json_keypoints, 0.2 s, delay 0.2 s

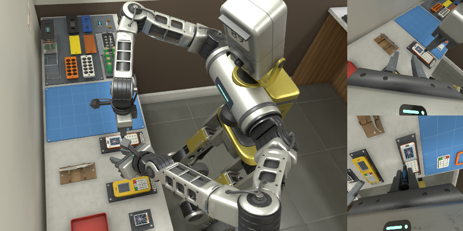R 419 -69 113, 0 0 -100, -12 -99 0, 16. L 461 42 139, 37 -67 -64, -88 -48 0, 34. Base. Camera 572 534 1006, -30 -54 -78, -93 34 12
{"right": {"points": [419.8, -69.3, 232.5, 421.5, -51.3, 112.5, 417.4, -86.7, 112.5]}, "left": {"points": [416.6, 122.8, 216.3, 437.2, 29.4, 139.0, 484.6, 55.5, 139.0]}, "base": [0.0, 0.0, 0.000]}

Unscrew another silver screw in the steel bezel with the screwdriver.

{"right": {"points": [420.1, -68.5, 233.2, 428.9, -63.2, 113.2, 411.3, -73.1, 113.2]}, "left": {"points": [416.5, 122.6, 216.2, 437.0, 29.1, 138.9, 484.5, 55.3, 138.9]}}
